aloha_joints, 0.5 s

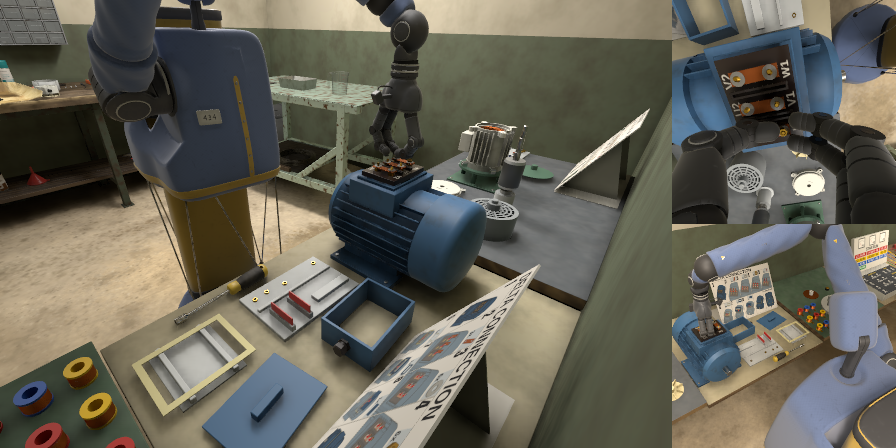R joints 137 -2 -118 99 -52 42 22, 650 206 268, -1 0 -100, -99 14 0, 9, tips 0 -17 159, 15 15 160, -15 15 160. Torso joints 506. Camera 1155 -418 534, -65 57 -51, 65 76 2
[2.385, -0.041, -2.068, 1.726, -0.913, 0.728, 0.377, 0.06, 0.000, -0.017, 0.159, 0.015, 0.015, 0.160, -0.015, 0.015, 0.160, 0.506]

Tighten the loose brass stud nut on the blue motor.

[2.490, -0.105, -2.218, 1.730, -0.672, 0.792, -0.576, 0.06, 0.000, -0.017, 0.159, 0.015, 0.015, 0.160, -0.015, 0.015, 0.160, 0.506]
